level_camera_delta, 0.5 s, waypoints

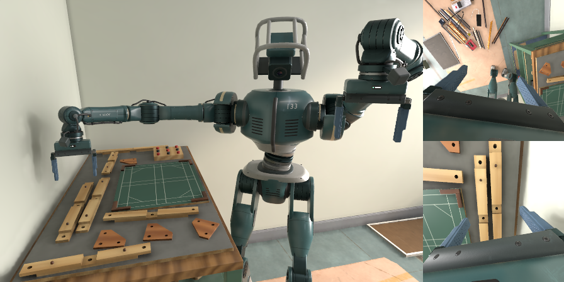R -481 377 893, -1 99 -10, -92 -5 -40, 110. L 348 163 597, 0 100 0, -95 0 30, 110. Base. Camera 529, 0 28 96, 100 1 0

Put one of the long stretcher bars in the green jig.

R473525548508522502500 L500500500 B500500500
